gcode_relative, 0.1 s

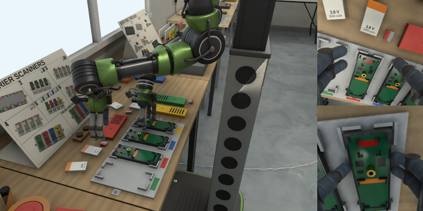R 222 106 25, -6 -1 -100, 0 -100 1, 57, tips 0 -37 145, 12 37 146, -12 38 147. L 305 308 108, 0 0 -100, 23 -97 0, 66, tips 0 42 145, 12 -41 146, -12 -41 147. Base. Camera -96 915 623, 27 -81 -52, -95 -32 0

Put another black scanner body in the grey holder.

T1 G91 G1 X0.1 Y0.1 Z0.6 A0.0 B0.0 C0.0 S68.0
T1 M100 (thumb) 0.0 -3.6 0.0
T1 M100 (index) 0.0 1.5 -0.1
T2 G91 G1 X0.0 Y0.0 Z0.0 A0.0 B0.0 C0.0 S65.4
